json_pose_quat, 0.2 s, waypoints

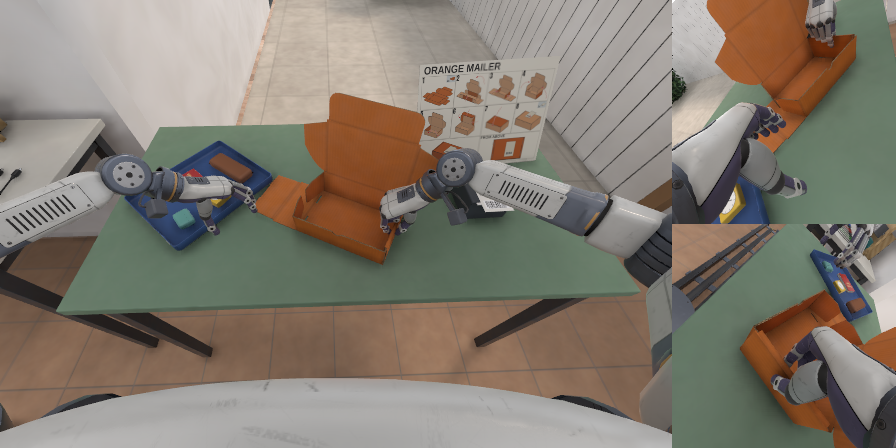R 503 -143 840, 0 -5 -100, 3 100 -5, 0, tips 18 37 123, 16 56 124, 6 45 63, -10 43 55, -22 42 51. L 499 239 894, -7 -19 -98, -62 78 -11, 82, tips 15 2 124, 21 -95 125, 4 -95 126, -13 -96 122, -27 -93 108. Base. Head 0 55. Camera 122 0 1403, 58 0 -82, 0 -100 0
{"right": {"position": [0.503, -0.143, 0.840], "rotation": [0.000, 0.014, 1.000, -0.025], "gripper": 0.000, "thumb": [0.018, 0.037, 0.123], "index": [0.016, 0.056, 0.124], "middle": [0.006, 0.045, 0.063], "ring": [-0.010, 0.043, 0.055], "little": [-0.022, 0.042, 0.051]}, "left": {"position": [0.499, 0.239, 0.894], "rotation": [0.064, 0.322, -0.941, 0.080], "gripper": 0.082, "thumb": [0.015, 0.002, 0.124], "index": [0.021, -0.095, 0.125], "middle": [0.004, -0.095, 0.126], "ring": [-0.013, -0.096, 0.122], "little": [-0.027, -0.093, 0.108]}, "base": [0.000, 0.000, 0.000], "head": [0.003, 0.953]}

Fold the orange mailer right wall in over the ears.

{"right": {"position": [0.505, -0.146, 0.840], "rotation": [0.002, -0.062, 0.998, -0.025], "thumb": [0.014, 0.062, 0.111], "index": [0.021, 0.030, 0.110], "little": [-0.021, 0.042, 0.051]}, "left": {"rotation": [0.064, 0.322, -0.941, 0.077], "gripper": 0.081, "middle": [0.004, -0.094, 0.126], "ring": [-0.013, -0.095, 0.122], "little": [-0.028, -0.096, 0.106]}, "base": [0.000, 0.000, 0.001]}
